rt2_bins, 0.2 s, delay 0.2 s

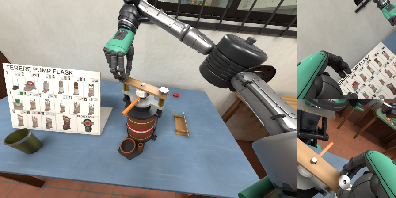R 529 -64 299, 0 0 -100, -77 64 0, 24, tips 15 26 125, 24 65 127, 6 66 126, -10 40 66, -22 39 60. L 427 373 469, 29 -20 -94, -76 54 -35, 40, tips 15 -19 124, 24 -74 126, 6 -74 125, -10 -41 66, -21 -39 60. Base. Head -19 27. Camera 191 -29 468, 71 -29 -64, -31 -95 8

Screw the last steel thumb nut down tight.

0 128 128 128 128 128 128 238 128 131 127 128 127 127 128 127 127 128 128 127 128 128 127 128 128 128 128 128 128 148 128 128 128 128 128 128 128 128 128 128 128 128 128 128 128 128 128 128 128 128
